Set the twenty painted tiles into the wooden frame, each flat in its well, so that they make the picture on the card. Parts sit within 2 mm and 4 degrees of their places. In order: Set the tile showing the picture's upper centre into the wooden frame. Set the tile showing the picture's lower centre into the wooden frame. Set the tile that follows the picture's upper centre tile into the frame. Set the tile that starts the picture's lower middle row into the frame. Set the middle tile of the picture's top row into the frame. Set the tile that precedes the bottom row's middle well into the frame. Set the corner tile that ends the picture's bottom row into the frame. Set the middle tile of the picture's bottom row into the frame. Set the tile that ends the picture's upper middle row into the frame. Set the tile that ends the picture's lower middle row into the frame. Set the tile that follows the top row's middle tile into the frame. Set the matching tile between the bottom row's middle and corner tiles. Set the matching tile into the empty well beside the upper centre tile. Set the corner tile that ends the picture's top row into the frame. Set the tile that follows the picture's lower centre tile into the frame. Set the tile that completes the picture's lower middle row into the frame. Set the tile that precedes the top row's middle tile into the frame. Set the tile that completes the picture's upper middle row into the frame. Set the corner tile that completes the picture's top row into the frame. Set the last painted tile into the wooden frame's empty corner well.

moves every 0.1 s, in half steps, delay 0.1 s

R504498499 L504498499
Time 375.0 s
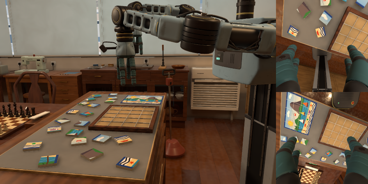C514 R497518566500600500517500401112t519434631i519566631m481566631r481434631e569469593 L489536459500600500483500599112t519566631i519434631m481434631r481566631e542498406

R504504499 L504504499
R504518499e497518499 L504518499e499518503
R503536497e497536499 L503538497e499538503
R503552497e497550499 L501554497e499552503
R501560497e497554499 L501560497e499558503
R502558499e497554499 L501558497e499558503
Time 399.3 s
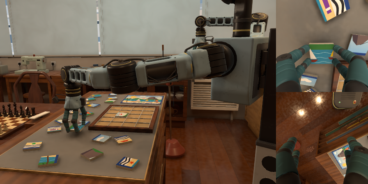C514 R596533610500600500435500424112t519434631i519566631m481566631r481434631e663484572 L435588478500600500517500598050t519532631i519465631m481466631r481533631e489528423

L616484578
L627492587
L633498592
L636498593
L636500593
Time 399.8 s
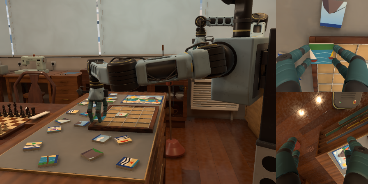C514 R596533610500600500435500424112t519434631i519566631m481566631r481434631e663484572 L458584495499600500517500598050t519532631i519465631m481466631r481533631e489528424

L635500591
L630500588
L616500578
L594502563
L565502541
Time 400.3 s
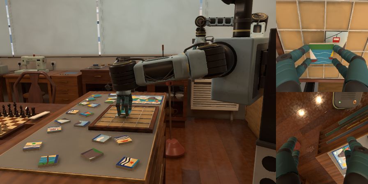C514 R596533610500600500435500424112t519434631i519566631m481566631r481434631e663484572 L486584514500600500517500598050t519532631i519465631m481466631r481533631e489530438

L537500521
L515500507
hold
hold
hold
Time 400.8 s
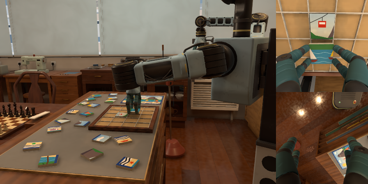C514 R596533610500600500435500424112t519434631i519566631m481566631r481434631e663484572 L494585520500600500517500598050t519532631i519465631m481466631r481533631e490531444

hold
hold
hold
L499498496
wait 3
L501508497500502500500
L501516497
L501522497500504500500
L499522498
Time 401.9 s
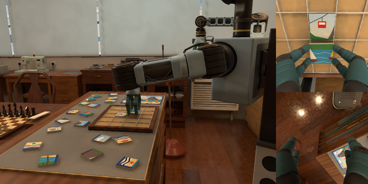C514 R596533610500600500435500424112t519434631i519566631m481566631r481434631e663484572 L494586520500600500518500598050t519532631i519465631m481466631r481533631e490532444

L499518498
L501512497
L501506497
hold
hold
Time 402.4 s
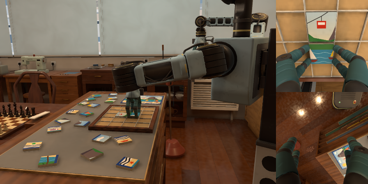C514 R596533610500600500435500424112t519434631i519566631m481566631r481434631e663484572 L494590520500600500519500598050t519532631i519465631m481466631r481533631e491533444

hold
Lt500494499i500511499m500511499r500490499
Lt501500500i500499500m500499500r500499500
Lt500502500i500498500m500498500r500502500
Lt500503500i500497500m500497500r500503500
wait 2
Lt500502500i500501500m500500499r500502500
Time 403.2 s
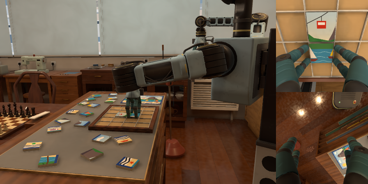C514 R596533610500600500435500424112t519434631i519566631m481566631r481434631e663484572 L494590520500600500519500598058t519536631i519462631m481463631r481536631e491533444

Lm500501500
Lr500501500
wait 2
L501494497t500510500i500491500m500491500r500509500
L501486496501498502500
L496476489501492502500r500508500
L492472475500482500500m500496500
L482472449500460500500
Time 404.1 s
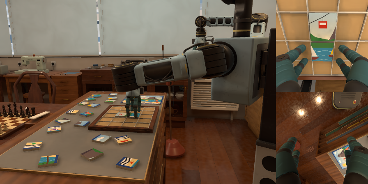C514 R596533610500600500435500424112t519434631i519566631m481566631r481434631e663484572 L494587520499600500517500599075t519546631i519455631m481456631r481545631e490532443

L471476421500438500500
L462486395500418500500
L454492380500406500500
L454498374500400500500
L452500373499398498500
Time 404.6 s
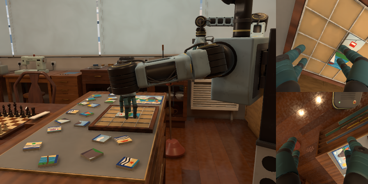C514 R596533610500600500435500424112t519434631i519566631m481566631r481434631e663484572 L487584501499600501465499594076t519546631i519454631m481455631r481546631e489531426

L453500370499396498500
L451500371499396498500
L451500371500396500500
L453500370498396501500
L453500370497398499500
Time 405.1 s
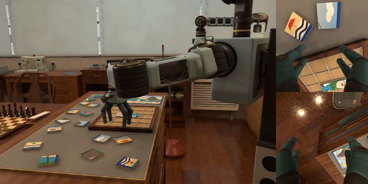C514 R596533610500600500435500424112t519434631i519566631m481566631r481434631e663484572 L476584473499600501409499542076t519546631i519454631m481455631r481546631e495527401

L453498370499398498500
L451500371500398500500
L452502373500398500500
L455504376498400501500
L458506383498406501500
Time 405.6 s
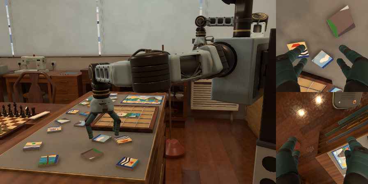C514 R596533610500600500435500424112t519434631i519566631m481566631r481434631e663484572 L466584446500600501406500467076t519546631i519454631m481455631r481546631e507520383

L466506402498422501500
L474508424500440500500
L484506455500462500500
L492504477
L499502492498494501500
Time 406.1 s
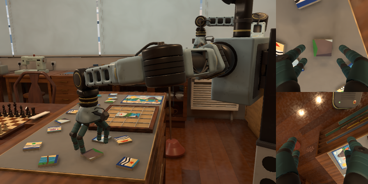C514 R596533610500600500435500424112t519434631i519566631m481566631r481434631e663484572 L459586428500600501433500426076t519546631i519454631m481455631r481546631e514516377

L501500497
hold
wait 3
L503500501
hold
hold
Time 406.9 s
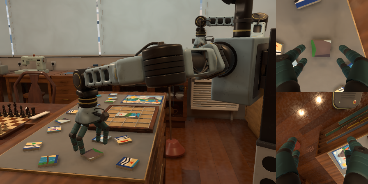C514 R596533610500600500435500424112t519434631i519566631m481566631r481434631e663484572 L459586428500600500433500425076t519546631i519454631m481455631r481546631e514516377

hold
L504510501t500494501i500505500m500505500r500495500
L505524502
L505534502t500494500i500505500m500505500r500495500
L503534503t500495500i500505500m500505500r500495500
L503528501500498500500t500495500i500505500m500505500r500495500
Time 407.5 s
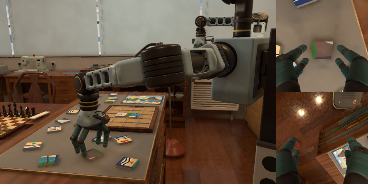C514 R596533610500600500435500424112t519434631i519566631m481566631r481434631e663484572 L459589428500600500433500425066t519541631i519458631m481459631r481542631e514516377

L502520499t500495500i500505500m500505500r500495500
Lt500495500i500505500m500505500r500495500
Lt500499500i500505500m500505500r500495500
L502500499t500501500i500505500m500505500r500495500
Li500501500m500505500r500495500
